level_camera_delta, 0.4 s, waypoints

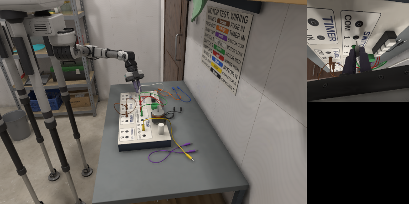R -97 543 1088, 28 81 -52, 89 -1 46, 10. Base. Camera 636, -1 50 87, 100 1 0

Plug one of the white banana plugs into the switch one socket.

R500511503500500500491 B500500500
